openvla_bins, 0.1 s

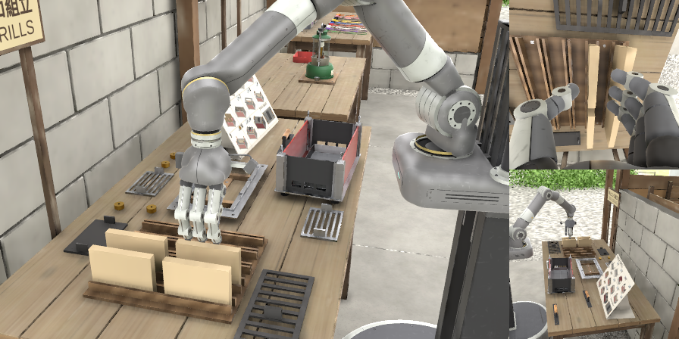R -97 114 1115, -1 94 34, -26 33 -91, 49, tips 0 -37 176, 30 35 178, 0 35 178, -30 36 178. Base. Camera 724, 1 -91 -41

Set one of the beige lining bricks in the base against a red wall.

128 129 128 128 128 128 84 128 128 128 128 128 128 128 128 128 128 128 128 128 128 128
